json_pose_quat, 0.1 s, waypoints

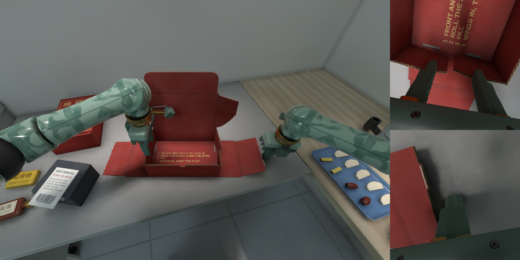R 495 -263 18, 11 13 -98, 1 -99 -13, 0. L 493 157 86, 0 1 -100, -100 0 0, 50. Base. Head 0 48. Camera 146 -1 547, 67 0 -74, 0 -100 0
{"right": {"position": [0.495, -0.263, 0.018], "rotation": [0.068, -0.996, -0.002, -0.056], "gripper": 0.000}, "left": {"position": [0.493, 0.157, 0.086], "rotation": [0.004, -0.707, 0.708, 0.003], "gripper": 0.050}, "base": [0.000, 0.000, 0.000], "head": [-0.001, 0.837]}

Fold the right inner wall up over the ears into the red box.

{"right": {"position": [0.495, -0.253, 0.028], "rotation": [0.118, -0.991, 0.001, -0.056]}, "left": {"position": [0.493, 0.157, 0.078], "rotation": [0.000, -0.705, 0.709, 0.005], "gripper": 0.051}, "head": [0.005, 0.835]}
